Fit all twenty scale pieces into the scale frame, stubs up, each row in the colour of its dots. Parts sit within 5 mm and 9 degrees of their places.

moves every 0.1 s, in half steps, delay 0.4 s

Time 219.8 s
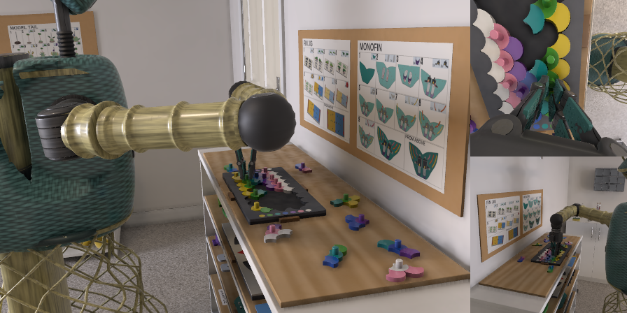C515 R504609600500600500401500516012e514548481

hold
R499498502500500500510
R499500502500500500506
R500500500
hold
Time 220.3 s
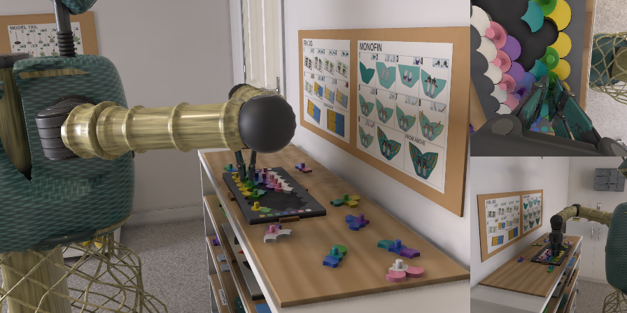C515 R504610600500600500401500516012e514549481

hold
R499494502e501502498
R499486502
R500478500
R499470502500500500512e499488502
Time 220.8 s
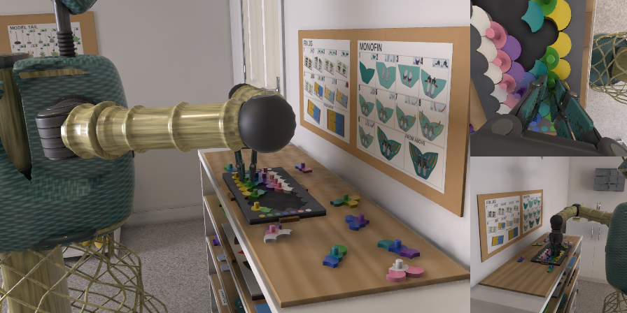C515 R504610600500600500401500516018e514549481

R496468514500502500500
R491472533500504500500
R482480568500506500500e528486574
R473488600500510500500e538490612
R470496618499512502500e538488628
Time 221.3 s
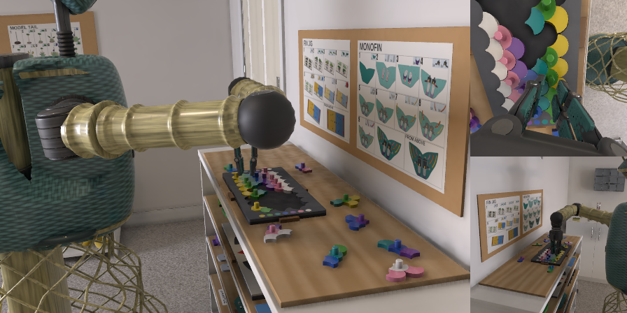C515 R504605601500600500401500516029e514547481

R468500620500512500500e531488631
R466508617500512500500e524498633
R469516616500512500500e518504625
R476526589502510499500e510510594
R486530550502506499500e504516553
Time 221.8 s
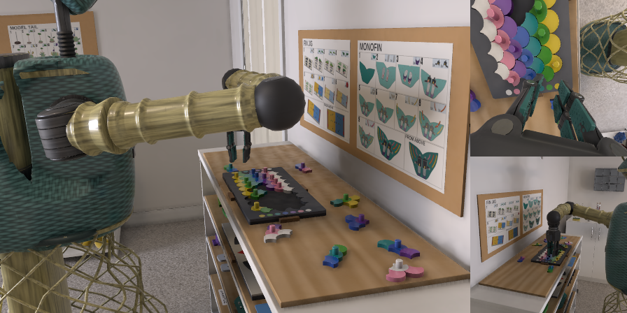C515 R499601621500600500403500523030e522543503

R495520519
hold
hold
hold
R501508498
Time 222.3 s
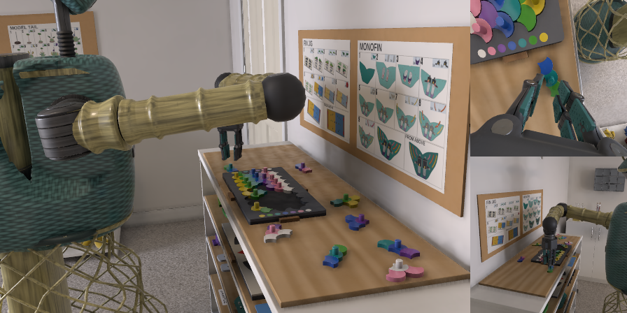C515 R492606647500600499405500533030e526544532

R500518500
R498522499
R498522499500500500492
R500516500
R500506500500500500473
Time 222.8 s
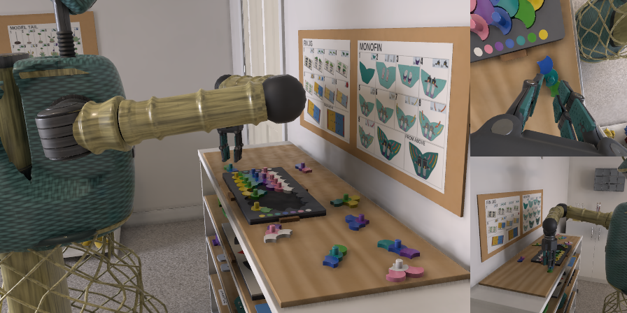C515 R492608647500600500405500533030e526545532

R500502500e501508496
Re501506496
hold
R499498502
R499492502
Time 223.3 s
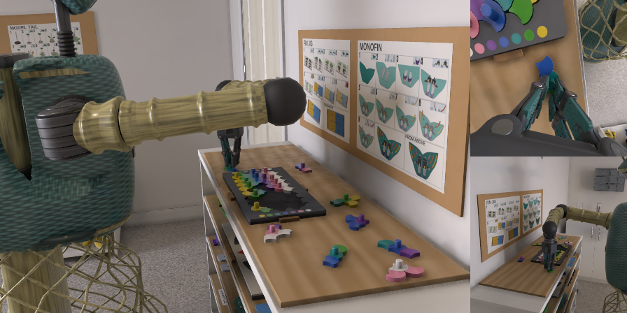C515 R492612647500600500405500533012e526546532

R500482500
R500470500e499486496
R501460498e499486498
R505460483500498500500e497482481
R510464463500494500500e496480455
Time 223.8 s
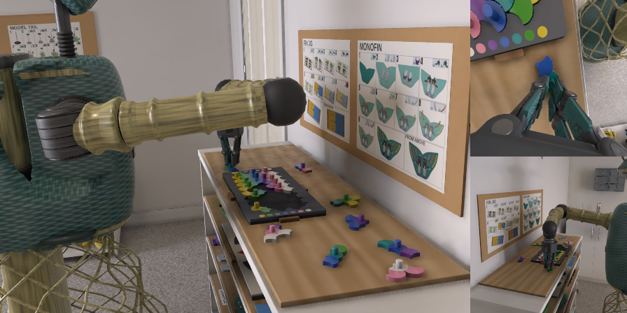C515 R492611647500600500405500533012e526546533

R517476428500486500500e493490419
R528486398499480502500e487500387
R532492382499480502500e480510374
R531494380498480499500e473510370
R530496382498478499500e464508372
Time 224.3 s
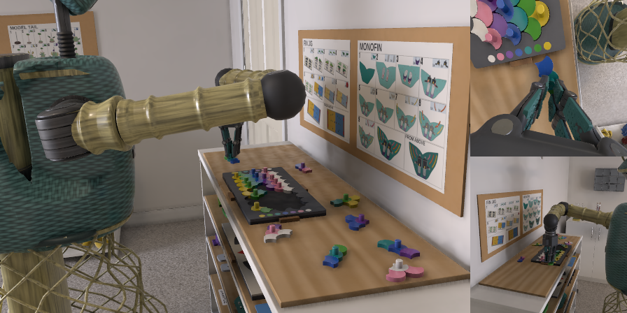C515 R493602643500600500405500531012e526542527

R531496384498478501500e457508374
R532498382498478501500e451512377
R532500382498478499500e444516379
R532502382498478499500e435514379
R532502382498480499500e429514386
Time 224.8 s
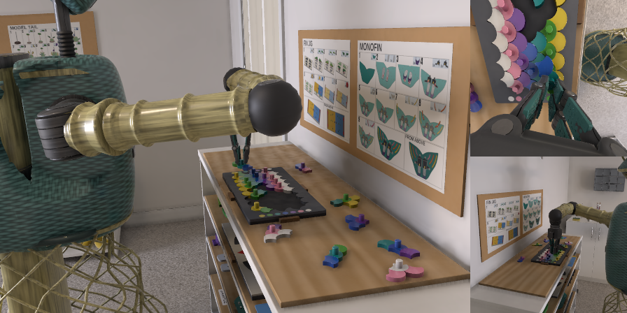C515 R502599609500600501400500509012e519543494

R532504382498480499500e424512392
R531506384498478499500e421514402
R530508382498478501500e416518405
R528508388498480501500e417512415
R521508421500486500500e440508446
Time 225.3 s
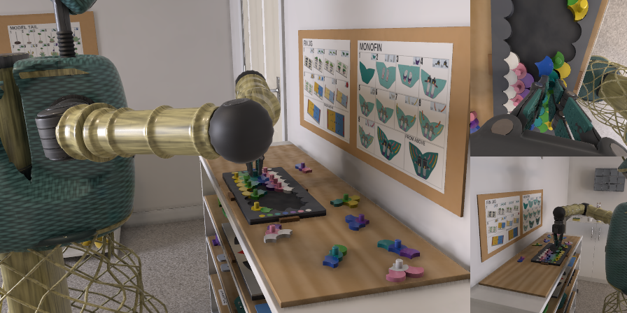C515 R509599580500600501400500491012e502547460

R511510459498492499500e470508473
R506520487e491510489
R502526499e499508498
R500518500e500506500
Re499502498
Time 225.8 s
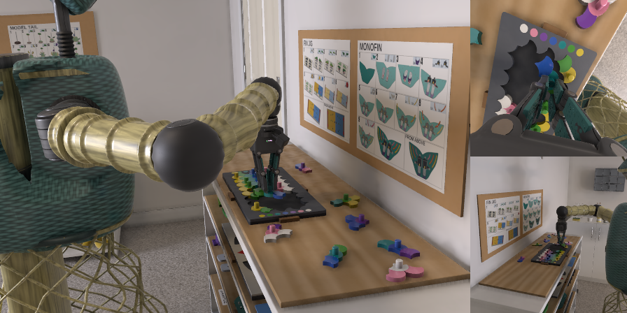C515 R517602550500600501404500472012e480551437

hold
hold
R499502502
hold
R499500502
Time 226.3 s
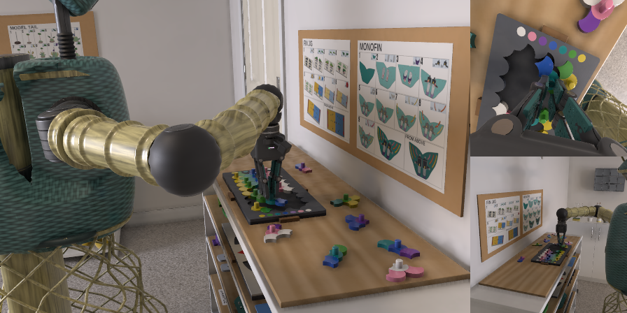C515 R518606548500600500404500472012e479553435

R499500504
hold
hold
hold
R500502500
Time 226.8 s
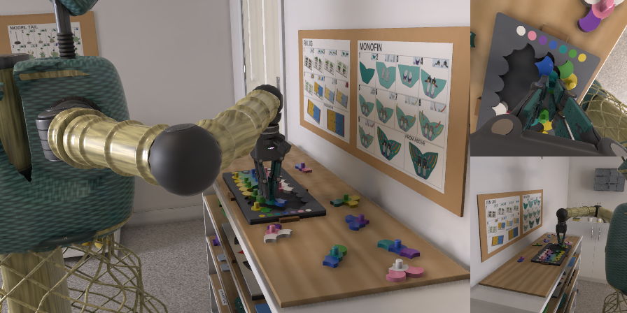C515 R518606549500600500404500472012e479553436

R500506500
R499510502
R499510502
R500508500
R498506499
R499504498
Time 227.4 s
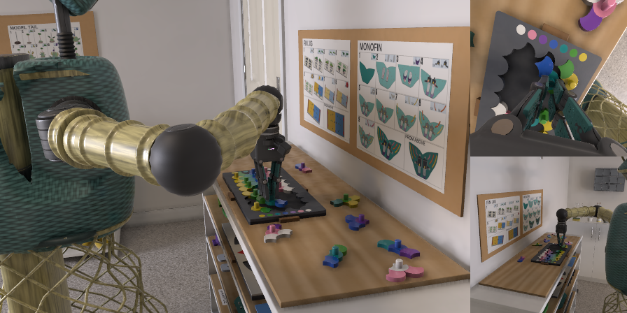C515 R518607549500600500404500472012e479553436

R502504494
R502502492
R502502494
R501504498
hold
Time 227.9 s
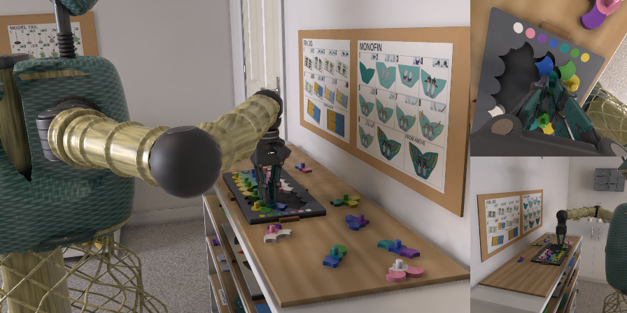C515 R517609549500600500404500472012e479554435

hold
R500500500
hold
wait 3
R499500502500500500510
R499500502500500500506
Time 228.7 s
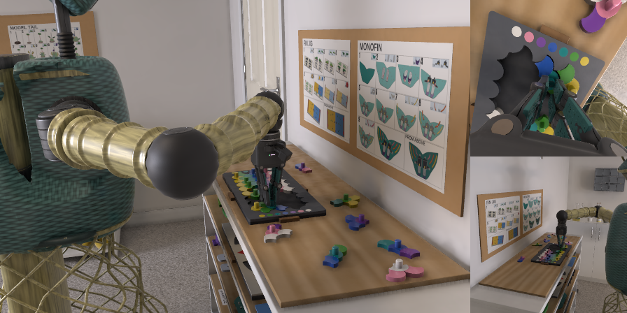C515 R518610547500600500404500472012e478554435

hold
R498494499
R498488499
R500480500
R499472502500500500512
R506468493
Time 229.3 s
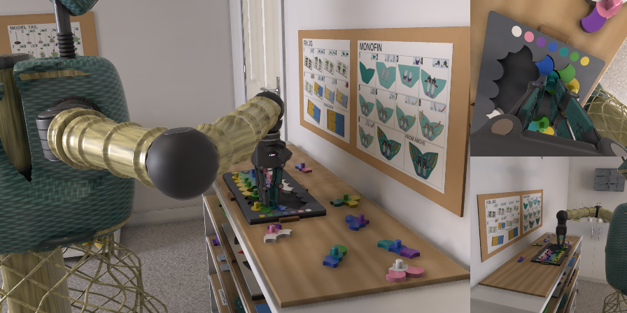C515 R518610547500600500404500472018e478554435

R516470478
R534478451500502500500
R552486421e452508462
R564492403500502500500e450514464
R566494400500502500500e451508466
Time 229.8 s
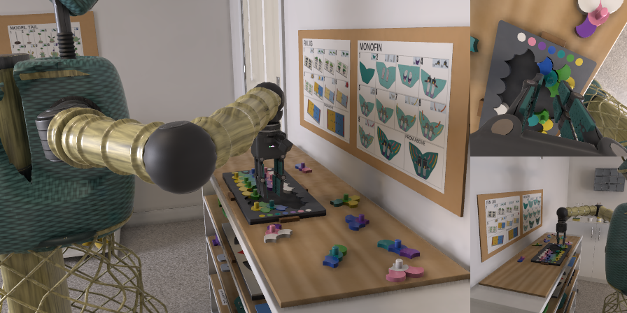C515 R519603546500600500404500472030e477551434

R568494400e459502474
R566494400498502499500e465506478
R566498400e470504481
R568500400499504498500e475504485
R568500400e480502488
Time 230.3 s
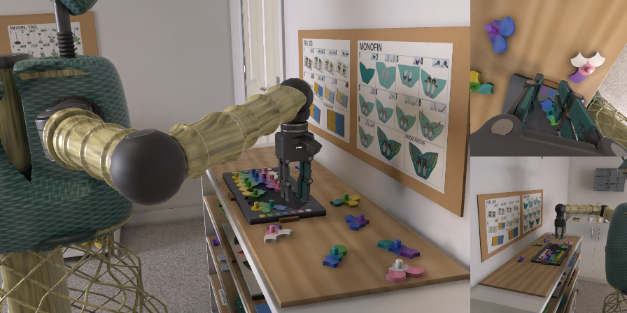C515 R534600523499600501404500474030e466552426

R566502400e488506492
R566504402498502499500
R568506402
R568510400499502498500
R568516402499502498500
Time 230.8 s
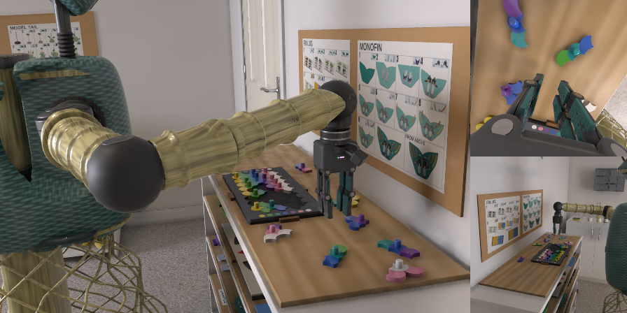C515 R552600495500600501403500476030e458553422

R554522423
R533528453e509510505
R516520479e502514501
R505508495e500508500
Re498498499
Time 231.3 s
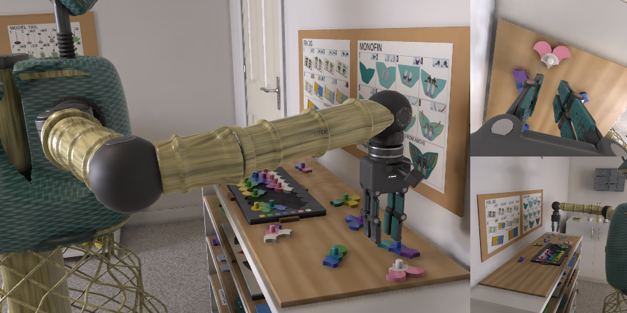C515 R570603467499600501403499477030e459554422

R499500504498502499500
hold
hold
R498504501
R498512499
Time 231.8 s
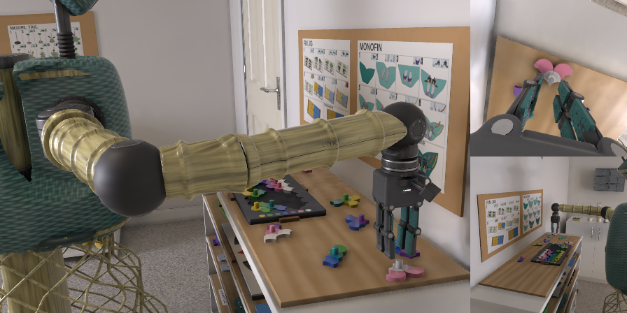C515 R573607463500600500403500478030e460555423

R498518499
R498522499500500500492
R500516500
R499508502500500500473
R499502502
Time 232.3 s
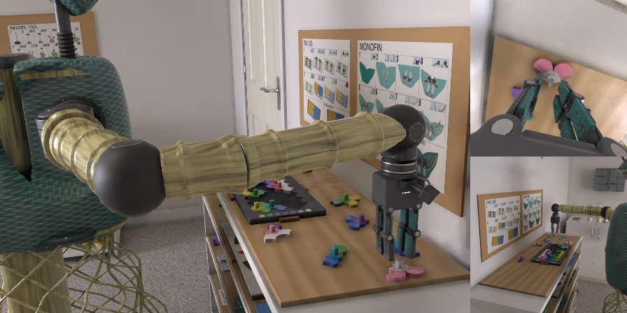C515 R573609462500600500402500478030e460555423

hold
hold
hold
R499494502
R499486502
R499474502
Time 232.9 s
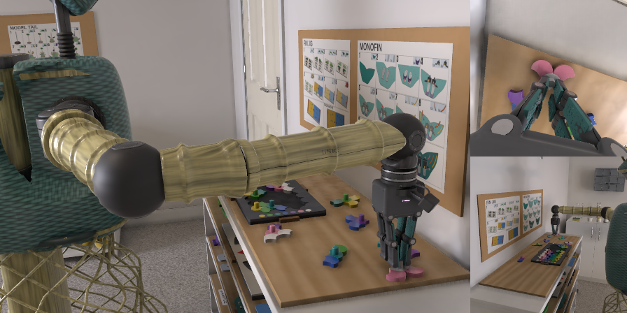C515 R573612462500600500402500478012e460556422

R499462502
R495456511500504500500
R491460527500512500500
R480470557500524500500e505498503
R470482589500540500500e507502504
R462490608498548499500e514500508
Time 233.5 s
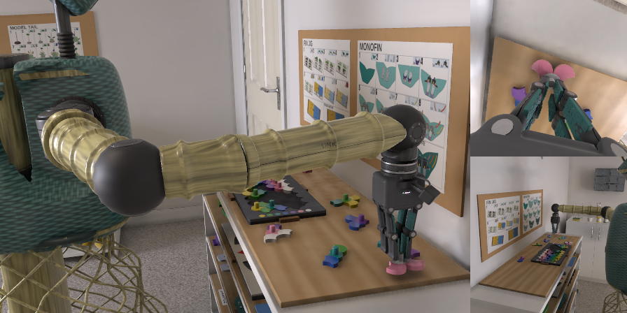C515 R573608462500600500402500478012e460555423

R459490613500552500500e520496512
R459494613501552502500
R461496614501552502500
R461496612500550500500
R461496614500550500500e537496524
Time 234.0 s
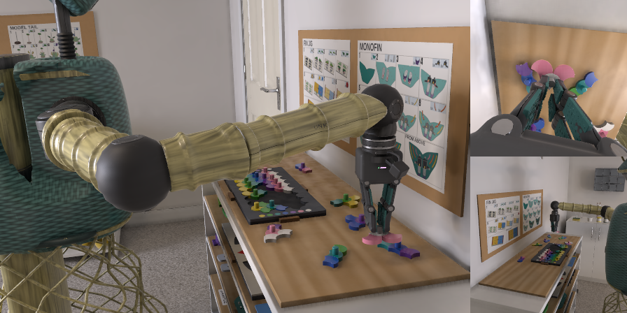C515 R568600477501600500400501502012e462553423

R459498613502552501500e540502527
R461502612502552501500e546496535
R461502612502552501500e548492538
R461502612502550501500e549492540
R461504614502550501500e557492551
